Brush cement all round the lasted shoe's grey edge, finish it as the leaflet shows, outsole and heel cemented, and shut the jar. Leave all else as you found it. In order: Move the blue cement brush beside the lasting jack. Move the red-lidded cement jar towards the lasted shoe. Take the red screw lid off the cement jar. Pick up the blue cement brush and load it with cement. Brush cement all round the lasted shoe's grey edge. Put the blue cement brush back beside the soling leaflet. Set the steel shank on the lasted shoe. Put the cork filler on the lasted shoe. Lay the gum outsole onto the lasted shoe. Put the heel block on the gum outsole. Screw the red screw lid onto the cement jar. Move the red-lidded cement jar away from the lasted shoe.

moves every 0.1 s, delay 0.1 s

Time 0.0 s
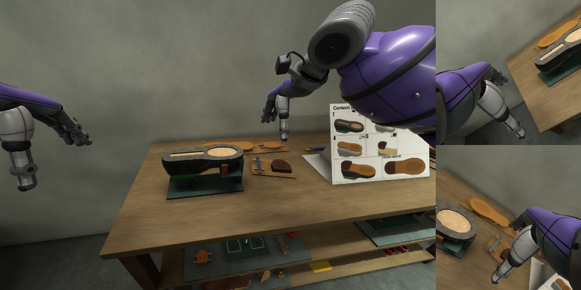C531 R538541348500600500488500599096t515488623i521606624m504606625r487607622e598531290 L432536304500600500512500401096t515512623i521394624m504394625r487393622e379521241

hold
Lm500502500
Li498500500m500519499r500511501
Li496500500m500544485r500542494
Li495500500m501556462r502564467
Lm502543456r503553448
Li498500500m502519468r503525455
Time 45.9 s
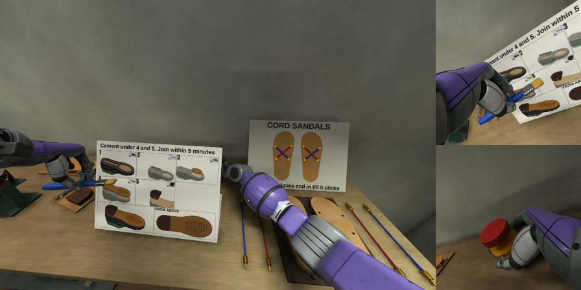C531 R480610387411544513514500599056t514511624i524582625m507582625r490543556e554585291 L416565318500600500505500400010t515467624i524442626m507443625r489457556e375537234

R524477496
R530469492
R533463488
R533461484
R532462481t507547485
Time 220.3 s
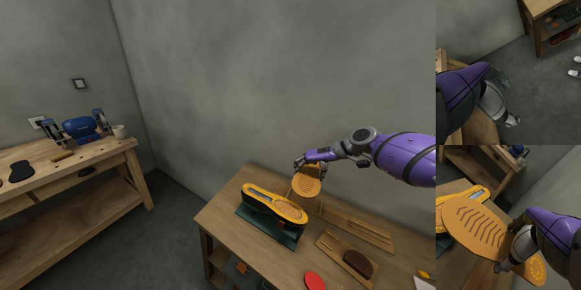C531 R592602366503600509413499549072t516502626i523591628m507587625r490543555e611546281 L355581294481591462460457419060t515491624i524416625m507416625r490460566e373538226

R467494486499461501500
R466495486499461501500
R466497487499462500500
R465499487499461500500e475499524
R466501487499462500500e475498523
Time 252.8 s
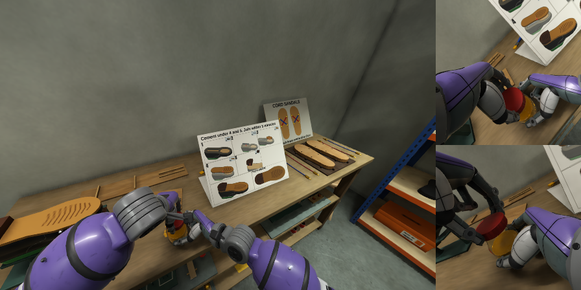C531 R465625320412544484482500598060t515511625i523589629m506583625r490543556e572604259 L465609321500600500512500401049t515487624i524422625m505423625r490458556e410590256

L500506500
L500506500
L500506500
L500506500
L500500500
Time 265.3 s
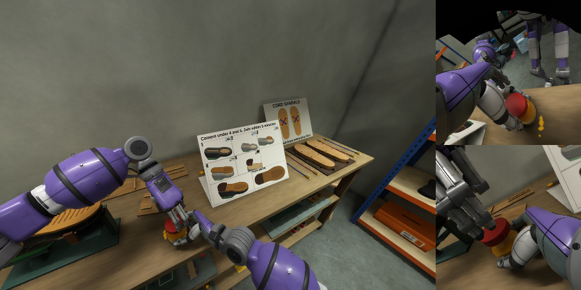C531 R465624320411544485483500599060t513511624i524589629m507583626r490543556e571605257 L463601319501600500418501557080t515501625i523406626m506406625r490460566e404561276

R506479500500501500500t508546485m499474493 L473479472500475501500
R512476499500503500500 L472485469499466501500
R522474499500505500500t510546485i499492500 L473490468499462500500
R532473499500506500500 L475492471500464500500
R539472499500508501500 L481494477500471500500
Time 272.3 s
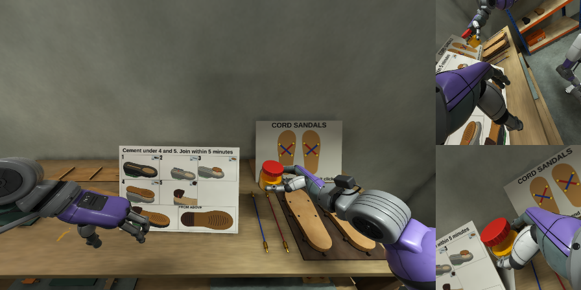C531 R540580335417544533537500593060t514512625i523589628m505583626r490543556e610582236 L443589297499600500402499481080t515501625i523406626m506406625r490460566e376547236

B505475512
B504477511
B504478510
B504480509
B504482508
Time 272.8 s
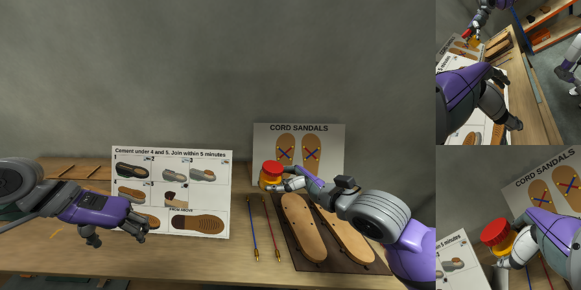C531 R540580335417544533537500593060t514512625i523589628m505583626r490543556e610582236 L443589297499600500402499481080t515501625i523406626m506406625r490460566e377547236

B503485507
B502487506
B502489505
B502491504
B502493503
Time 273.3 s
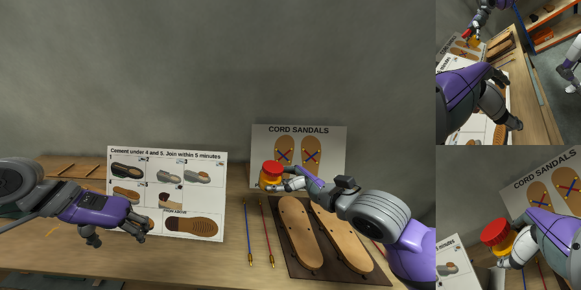C531 R540580335417544533537500593060t514512625i523589628m505583626r490543556e610582236 L443589297499600500402499481080t515501625i523406626m506406625r490460566e377547236

B501496502
hold
hold
hold
hold
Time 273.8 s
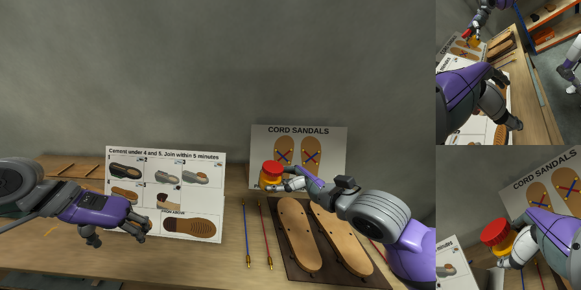C531 R540580335417544533537500593060t514512625i523589628m505583626r490543556e610582236 L443589297499600500402499481080t515501625i523406626m506406625r490460566e377547236

hold
hold
R498501506500498500500
R495502513500496500500
R492504523500493500500
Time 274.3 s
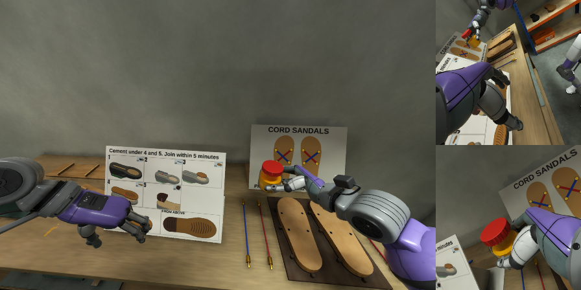C531 R539580336416544532536500593060t514512625i523589628m505583626r490543556e610582237 L443589297499600500402499481080t515501625i523406626m506406625r490460566e377547236

R488506531500491500500
R483507541501490500500
R478508545501491500500
R472508544500493500500
R468508540500496500500
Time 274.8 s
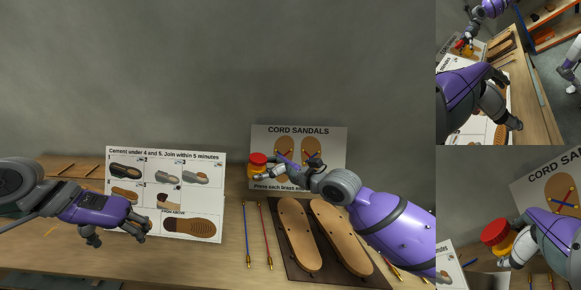C531 R532583353412544519522500598060t514512625i523589628m505583626r490543556e607579257 L443589297499600500402499481080t515501625i523406626m506406625r490460566e377547236

R465509538500498500500
R462510538500499500500
R461512536
R462515533
R466519528501500500500
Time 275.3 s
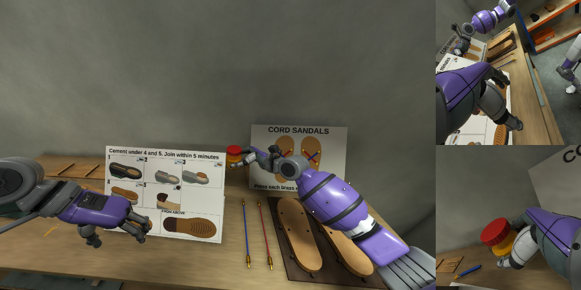C531 R513588373411544514516500599060t514512625i523589628m505583626r490543556e587585277 L443589297499600500402499481080t515501625i523406626m506406625r490460566e377547236

R470522522t507547485i499492500
R472527518
R471530516
R472530513
R473529511t503547485
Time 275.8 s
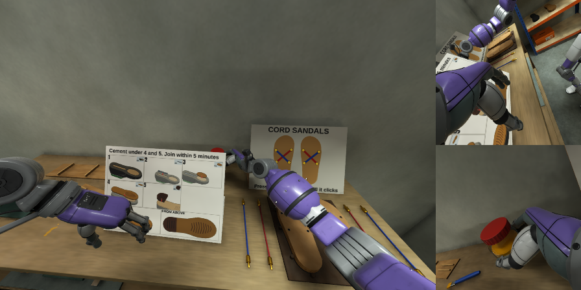C531 R497601384411544514516500599060t516511625i522589628m505583626r490543556e569587286 L443589297499600500402499481080t515501625i523406626m506406625r490460566e377547236

R477526508
R479524504
R480523503
R482523503
R486519502
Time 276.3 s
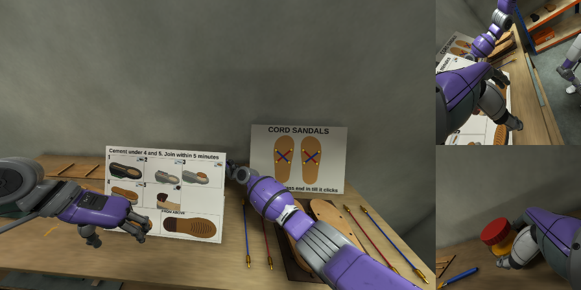C531 R485614388411544515516500599060t515511625i522589628m505583626r490543556e556587290 L443589297499600500402499481080t515501625i523406626m506406625r490460566e377547236

R491515501
R495509501
R497506501
hold
R500501500
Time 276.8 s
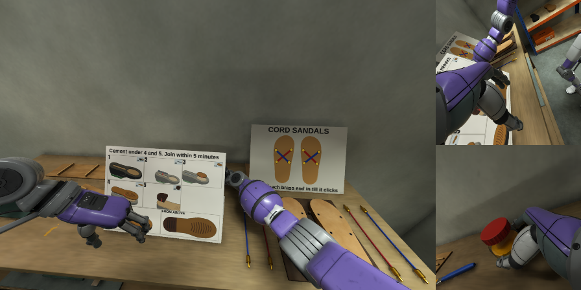C531 R481621389411543515516500599060t515512625i522589628m505583626r490543556e548586290 L443589297499600500402499481080t515501625i523406626m506406625r490460566e377547236

Rt503547485i501491500
hold
hold
R500502500
R500504500499500500500
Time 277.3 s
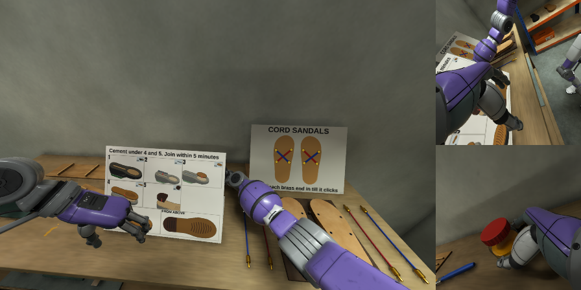C531 R481622389411544515516499599060t514512625i522589628m505583626r490543556e548586290 L443589297499600500402499481080t515501625i523406626m506406625r490460566e377547236

R500505500
R501505500
R500506500
R500505500
R500499500
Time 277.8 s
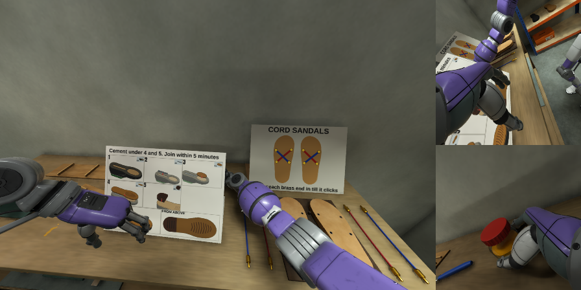C531 R481624389411544515516500599060t514512625i522589628m505583626r490543556e546586291 L443589297499600500402499481080t515501625i523406626m506406625r490460566e377547236

hold
hold
hold
hold
hold
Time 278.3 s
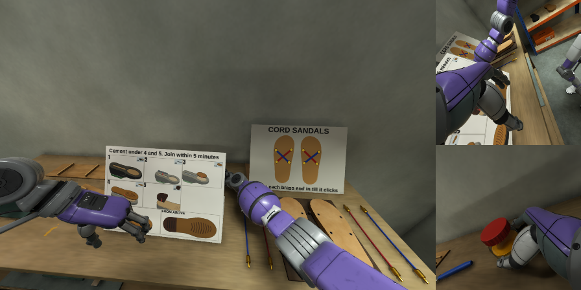C531 R481624389411544514516500599060t514512625i522589628m505583626r490543556e546586291 L443589297499600500402499481080t515501625i523406626m506406625r490460566e377547236

R500500500t503543489i500492500m500478494
Rt501520497i500497500m500490498
Rt500499500i500501500m500500501
Rm500501500
Rt500499500i500502500m500502500
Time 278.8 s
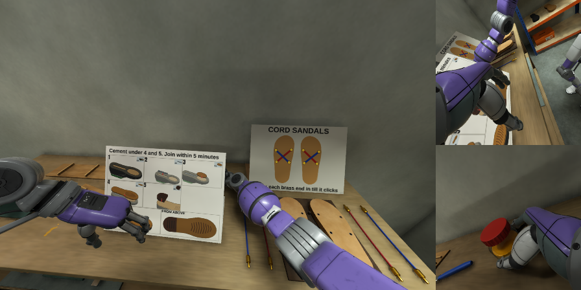C531 R481624389411544515516500599061t514510625i522589629m505583626r490543556e546586291 L443589297499600500402499481080t515501625i523406626m506406625r490460566e377547236

Rt500499500m500502500
Rt500498500m500504500
Rt501490499i501509498m500509499r500498504
Rt501483499i502515496m501514499r500497506
Rt501486499m501512499r500497507
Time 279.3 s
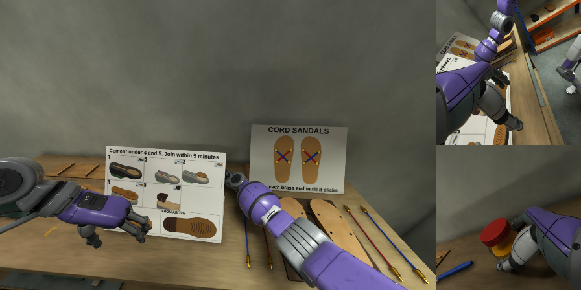C531 R481624389411544515516500599070t514506624i522591628m505589626r490542557e546586291 L443589297499600500402499481080t515501625i523406626m506406625r490460566e377547236

Rt501493500r500499506
hold
Ri500504499
Rr500501501
hold
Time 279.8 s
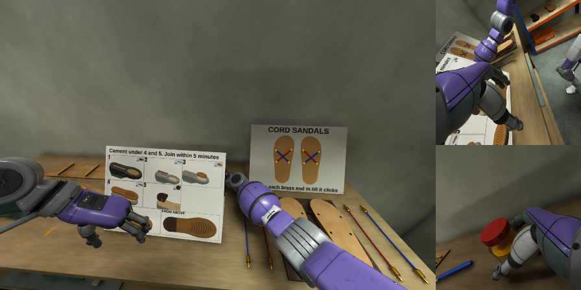C531 R481624389411544514516500599095t515492624i524603625m506601625r490540565e546586291 L443589297499600500402499481080t515501625i523406626m506406625r490460566e377547236

Rr500500501
hold
hold
R502499500
R505497499
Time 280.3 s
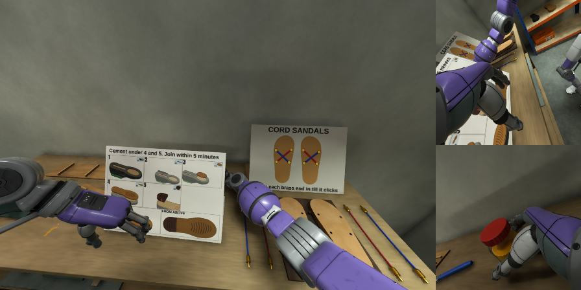C531 R481624389411544514516500599096t515492624i524606624m506601625r490540566e546586291 L443589297499600500402499481080t515501625i523406626m506406625r490460566e377547236

R511494498
R516490497
R520487497i500498501
R521485497i500497501
R520480497i500496501
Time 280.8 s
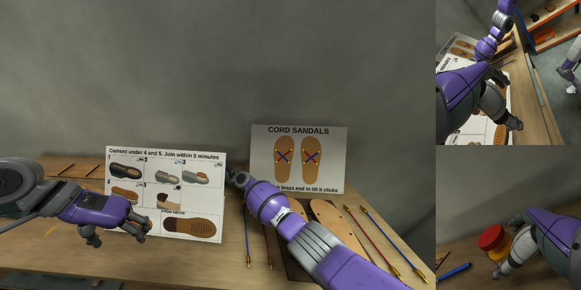C531 R487620388411544515516500599096t515492624i524605624m506601625r490540566e554588289 L443589297499600500402499481080t515501625i523406626m506406625r490460566e377547236

R518473497i500497500
R516466496
R515462495
R516460492
R519463488
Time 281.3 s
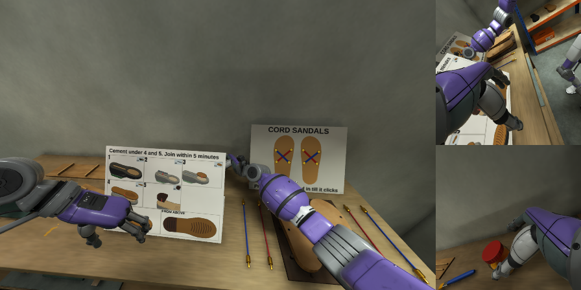C531 R496606386411544515517500599091t515492624i523597627m506601625r490540566e567587287 L443589297499600500402499481080t515501625i523406626m506406625r490460566e377547236

R525466481
R531469475
R537475468e545494477
R540480463500499500500
R541486460
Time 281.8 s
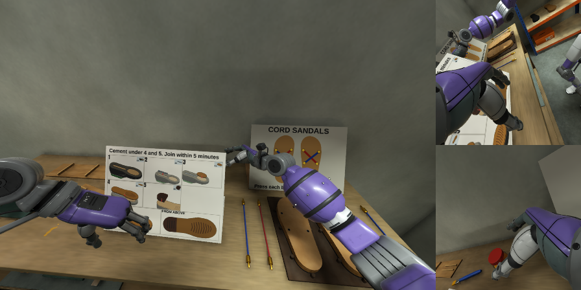C531 R511589375412544515517500599091t515492624i523596627m506601625r490540566e584585279 L443589297499600500402500481080t515501625i523406626m506406625r490460566e377547236

R541490458
R539492454500501500500
R534492452500503500500
R525493455500504501500
R517494460500504501500
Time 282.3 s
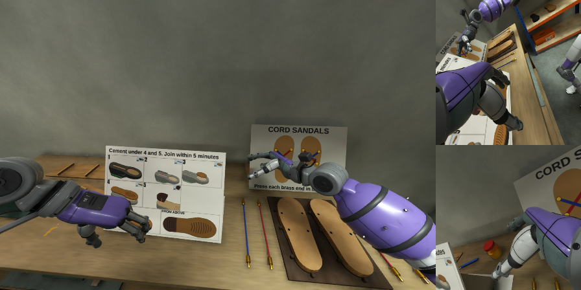C531 R531583353412545518520500598091t515492624i523596627m506601625r490540566e608578258 L443589297499600500402500481080t515501625i523406626m506406625r490460566e377547236

R511495469500504500500
R507496479500503500500
R504499489500502500500
R501500496
hold
